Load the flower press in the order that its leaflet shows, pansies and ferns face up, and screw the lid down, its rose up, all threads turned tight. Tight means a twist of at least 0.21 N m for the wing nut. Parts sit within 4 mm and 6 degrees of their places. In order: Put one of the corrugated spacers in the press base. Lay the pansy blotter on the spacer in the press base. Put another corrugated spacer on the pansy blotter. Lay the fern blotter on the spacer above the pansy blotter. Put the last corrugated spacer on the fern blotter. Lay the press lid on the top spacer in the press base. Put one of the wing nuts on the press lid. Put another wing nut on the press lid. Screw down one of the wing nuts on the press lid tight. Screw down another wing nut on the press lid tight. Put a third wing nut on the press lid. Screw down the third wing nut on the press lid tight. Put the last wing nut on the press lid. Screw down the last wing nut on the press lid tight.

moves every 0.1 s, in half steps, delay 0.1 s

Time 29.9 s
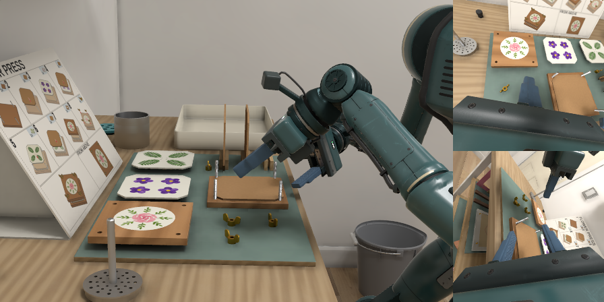C515 R532581507437524427462407502049e615599596 L507571471429568519526500596000e581569404

R448478497490514456460 L470510515499494502500
R446480498491516453500 L463512517499492502500
R442482502491518453500 L457514521500492500500
R444484504490522454500 L449516525502492501500
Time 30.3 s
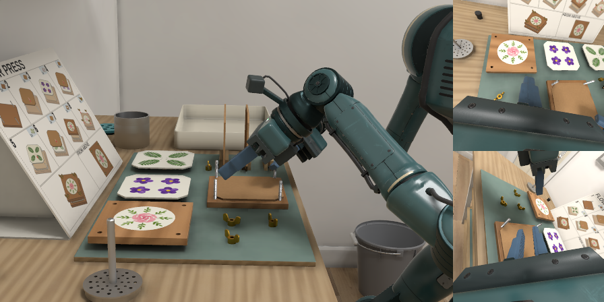C515 R521576506440540431435425514013e600599584 L500574474428567516522500598000e576571409

R444486508491524457500 L444518527501490503500
R444490510493528459500 L442520529499488502500
R444496515495532460500 L439520530499488502500
R445500519496534463500 L442518529501490503500e466484539
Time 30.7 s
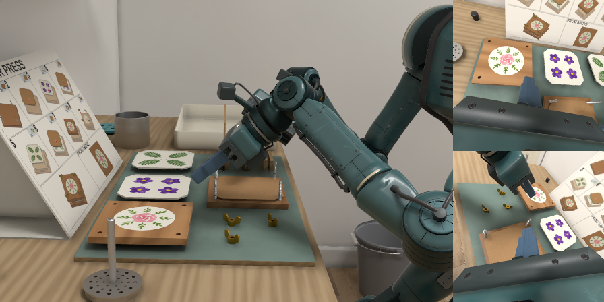C515 R508573508444555438418452532000e585594573 L488578481427567511514500599000e569573420

R445502519496536467500e446462492 L444516527501490503500e462468525
R444504521496540469500e444458515 L447516524501490503500e464466524
R444506527497544472500e447458518 L454514522499492502500e469470523
R446508528496544475500e454458518 L464510517499494502500e474472521
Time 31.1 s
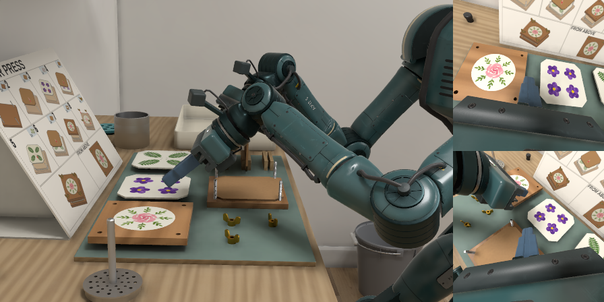C515 R496573512445568451421476556000e573586570 L475582487425566505506500600000e561567427

R447512531496546480500e460460518 L470508513501494503500e478474516
R449516533496548482500e466462518 L475508512502496501500e483478513
R450518534495548484500e469462517 L482506509500496500500e487484513
R452518536496548488500e472464514 L490502503
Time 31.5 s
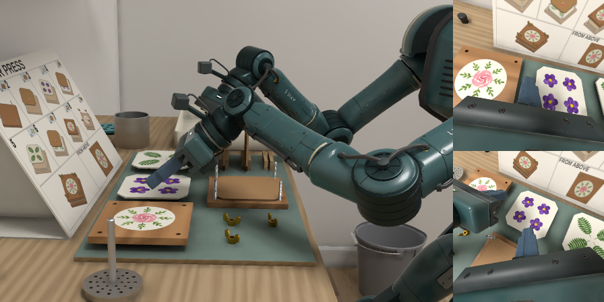C515 R484576519444577469443491581000e563577574 L468584490424565501502500600000e556562431

R451520538495550490500e475464512
R453524539495550490500e475462511 L500500500
R455524538494548492500e475462504
R464520532496542494500e478466501
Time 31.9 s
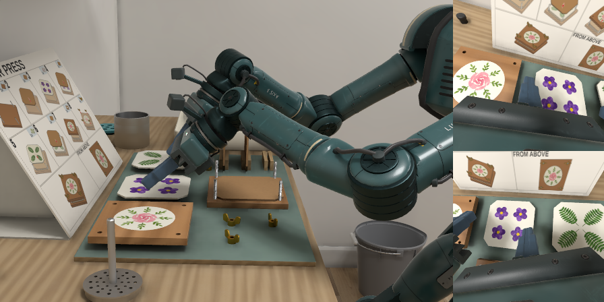C515 R473581527443581488476498597000e557569576 L467584491424565500501500600000e555561432

R473514524497532497500e483472501
R485506514498516499500
R496502505500504500500
hold
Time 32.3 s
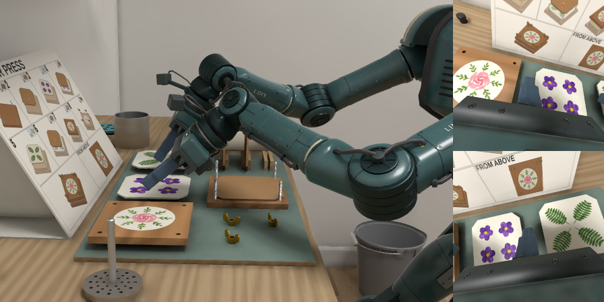C515 R467584533444583499500501600000e554563576 L467584491424565501501500600000e555561432

hold
hold
R499518497e499498504 L499512502
R498534495500502500500e499496508 L501524504e499498497
R498534493e497492508 L500534506e498492495
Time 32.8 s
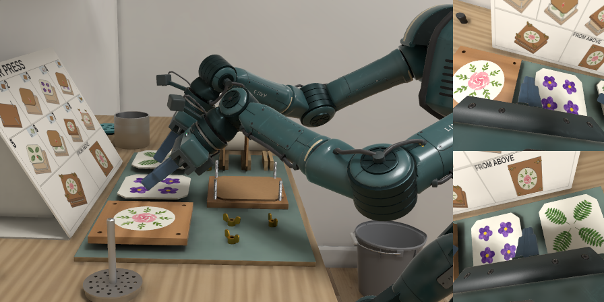C515 R467585532444583500500501600000e554563577 L467585491424565501501500600000e555561433

R499526489e496490505 L499532504e495490496
R500514487e493490502 L501522509e496488499
R500504487e494490498 L501510511e495490502
Re494492498 L501502511
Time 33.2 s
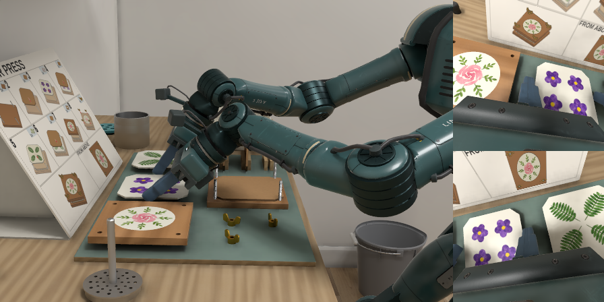C515 R466591530444583500501501600000e553561578 L467592492424565500501500600000e554559432

L501500511
hold
hold
hold
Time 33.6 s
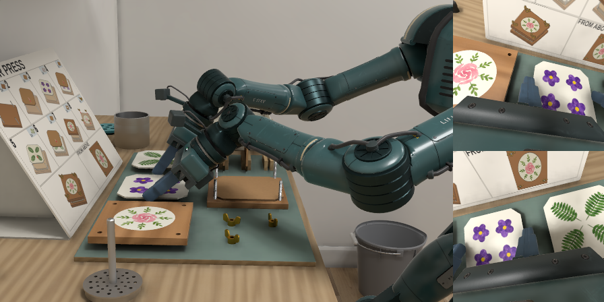C515 R466591530444583501502500600000e553560578 L467592493424565500500500600000e554558433

R502488494e495490502 L502486507
R504472493e490476509 L504472506
R520458490e492478516 L519458500
R539452484 L540452495
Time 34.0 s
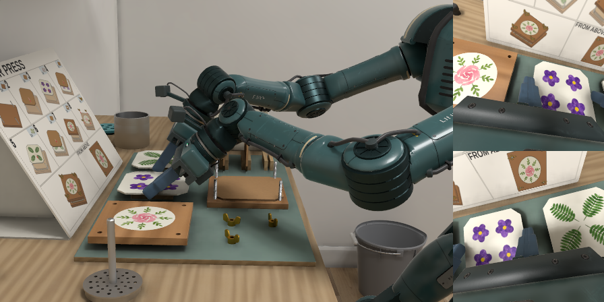C515 R466589530444583501502500600000e552558579 L467589494424565500500501600000e553557433

R559454482 L559454493
R573462483e507500530 L574462494
R585478487e508496539 L584478497
R588488490e511500537 L587490500
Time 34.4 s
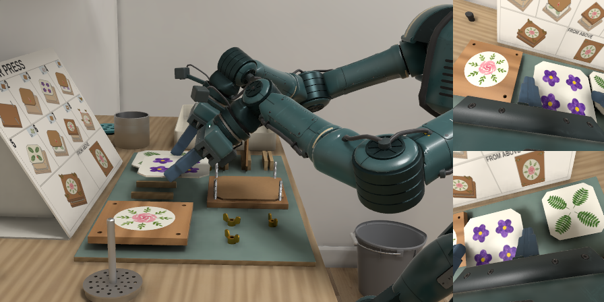C515 R478579528444583501502500600000e552556585 L479580491424565500500501600000e556556425

R589496492e509496537 L588496502
R587500494e506486538 L587500504
R582500501e507484536 L583502511e509502486
R576502505e509484537 L575504515e499486491
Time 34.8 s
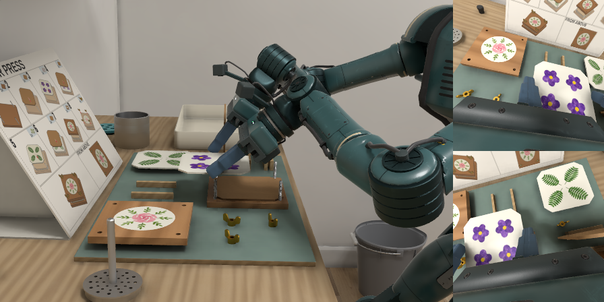C515 R500578527444583501502500600000e555554596 L501579490424565500500501600000e560558419

R557504507e506482532 L557504517e490478499
R538504507e506488521 L538504517e487478502
R520502503 L519502513
hold
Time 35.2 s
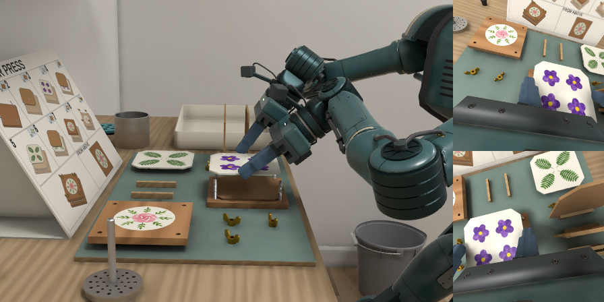C515 R510579530444583501502500600000e556551601 L511580493424565499500501600000e558554419

hold
hold
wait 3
R502506494 L502506505e498496499
R502514494 L502512505e498492499
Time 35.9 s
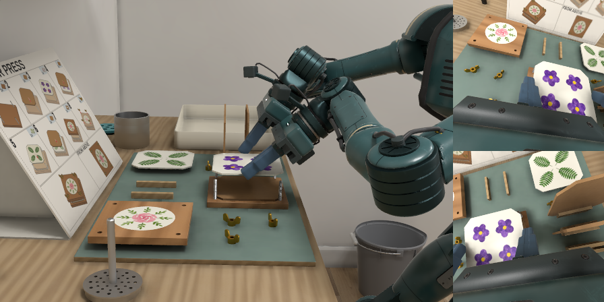C515 R511579530445583501502500600000e556552601 L511580493424565499500501600000e558554419

R500516494 L501514504e498492499
R500518494 L501518504e498494499
R502524494 L501524504e502504501
R502528494 L502528505e504510501
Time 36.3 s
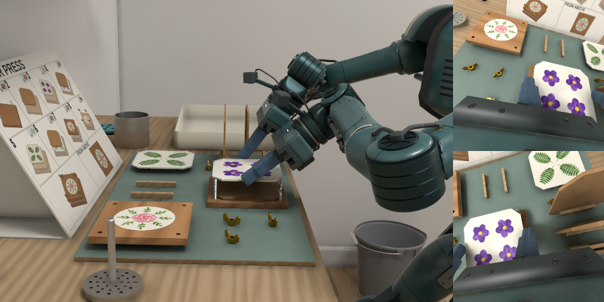C515 R511583530445583502502499600000e557553601 L512583493424565499500501600000e558552418

R500530494497498501500 L502530505
R500528494 L501528504
R502516494 L501516504
hold
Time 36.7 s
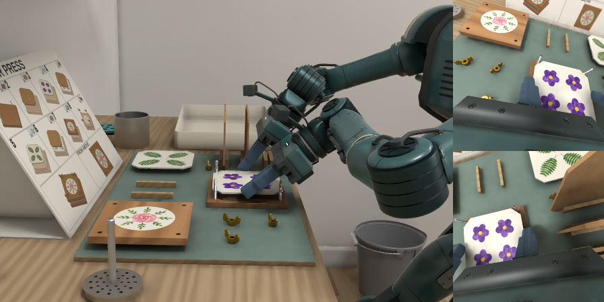C515 R511590530444583501502500600000e558556602 L512590493424565499500501600000e559555418

hold
hold
R500498500 L502500501
R501498504 L501500496
R499498508 L501498492
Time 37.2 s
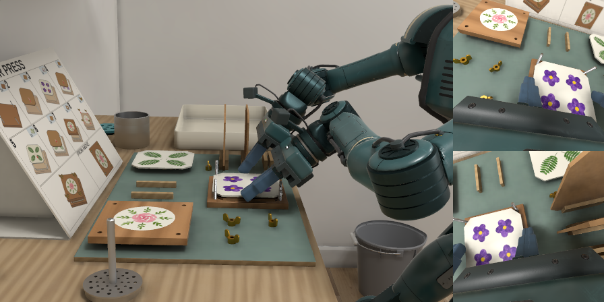C515 R511590530444583501501500600000e558556602 L512590493424565500500501600000e559555418

R499500508 L499498489
R500500506
hold
hold
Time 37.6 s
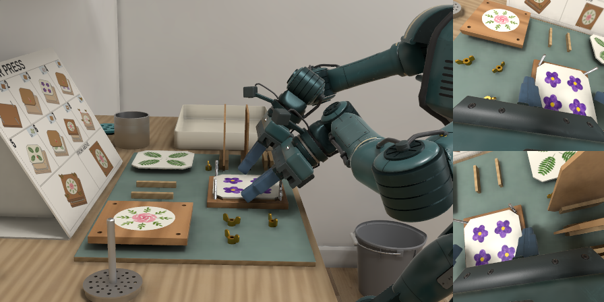C515 R511590532444583500501501600000e559556604 L512590491424565500501500600000e560555416

hold
R504482501500500500530 L501488496
R505460504500496500500 L503476492
R499436504497482503500 L503470486500504500500
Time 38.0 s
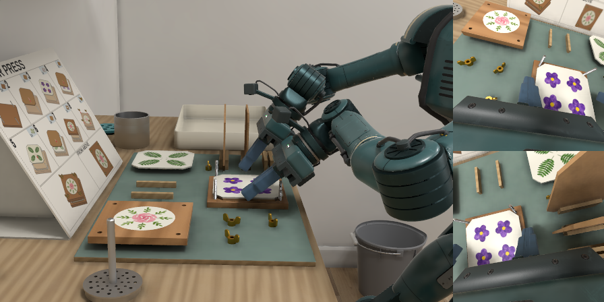C515 R511587532444583500501501600003e559556604 L512588491424565500501500600000e560554416

R491422501494468504500 L499466478501508498500
R487416502494460506500 L493462466501512498500
R485416499494454506500 L490462454499516497500
R485424501494452506500 L490464450499520497500
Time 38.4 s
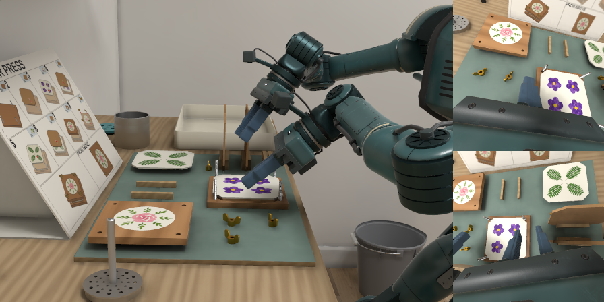C515 R510570532443580482475504597030e560548610 L511580484425566506508500600000e563549409

R485436507493452508500 L489468452501520498500
R487448514491452508500 L489472458501516498500
R487454521491450508500 L489474463501514498500
R488464523491450508500 L491480470501512498500e531472470
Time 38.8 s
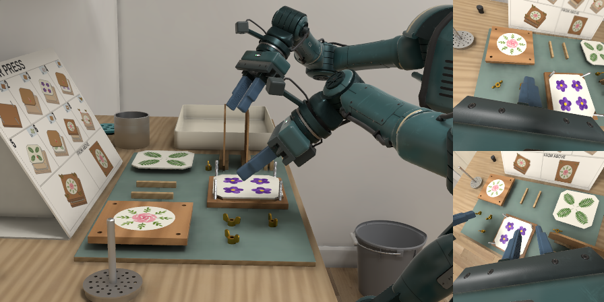C515 R507556534451576457441507580030e565543619 L509574475428567516522500598000e572542396

R489474526493452508500 L494488479500508500500
R491482533493452508500 L498494489500504500500
R491492539491450508500
R491504544491450508500
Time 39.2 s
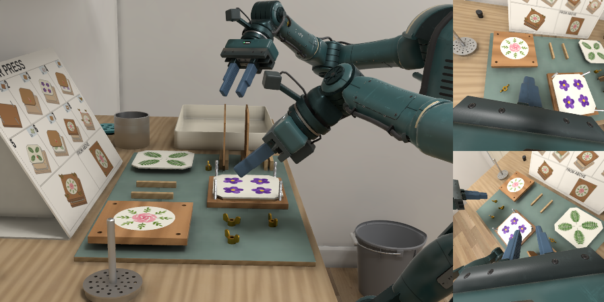C515 R504550541466570437415507553030e570542625 L508571471429568520527499596000e578538391

R492514548493450508500
R493522552493450508500
R495528553493452508500
R495526545493462508500
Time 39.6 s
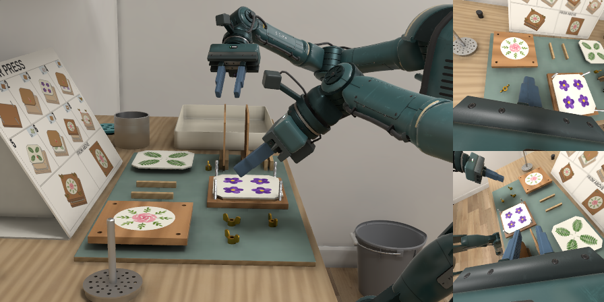C515 R502553552489564424402504518030e572545625 L508571471429568520527500596000e578538391

R497520533496472505500
R499510516499486504500
R499502504499496502500
hold
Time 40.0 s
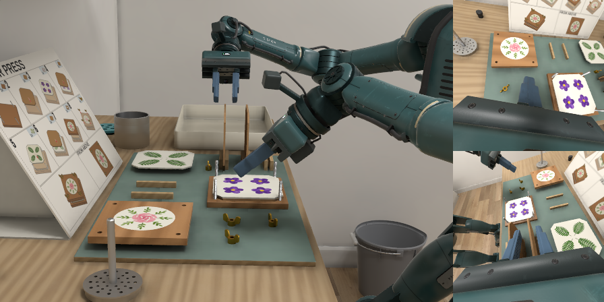C515 R502556558500561421400500500030e570547623 L508571471429568520527500596000e578538391

R500500500
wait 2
R500518494
R499536489
R500540487
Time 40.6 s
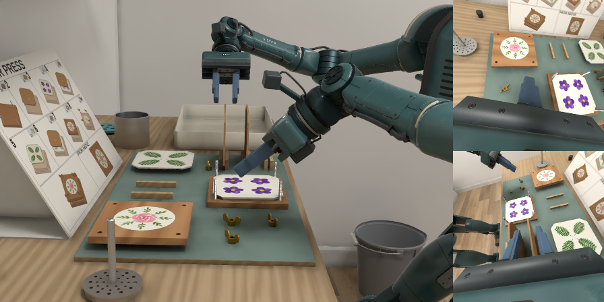C515 R502558558500561421400500500030e570548623 L508571471429568520527500596000e578538391

R500536487
R501522492
hold
hold
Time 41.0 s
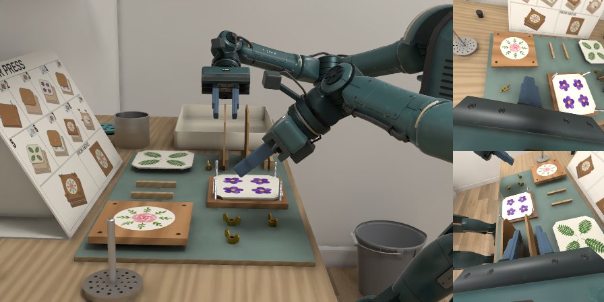C515 R502565555500561421400500500030e571551622 L508571471429568520527500596000e578538391

hold
R500500500501500498470
hold
hold
hold
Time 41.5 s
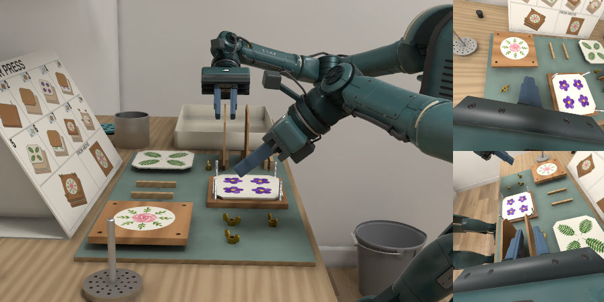C515 R502565555500561421400501500017e571551622 L508571471429568520527500596000e578538391

hold
hold
R500490500
R500472500
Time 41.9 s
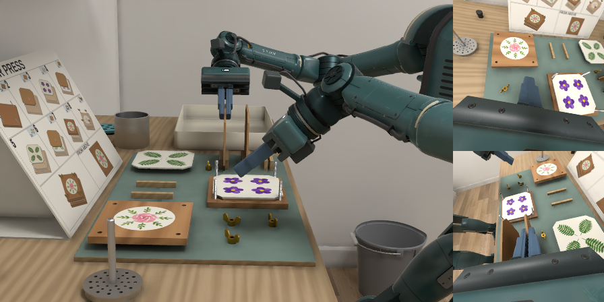C515 R502565555500561421400501500003e571551622 L508571471429568520527500596000e578538391

R503450499501500503500
R504430493501500504500
R512428477499500516500
R525444451499500534500
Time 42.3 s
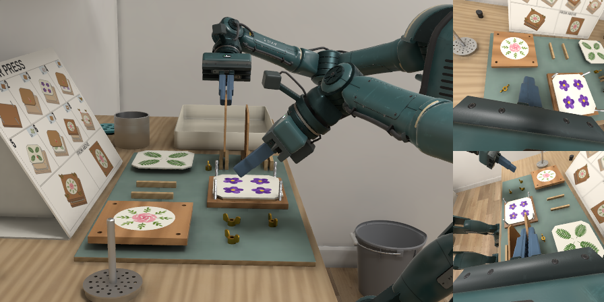C515 R502555555499562421400499501003e569547622 L508571471429568520527500596000e578538391

R533464435500500544500
R534480431500500549500
R535492429500500551500
R534506431498500548500
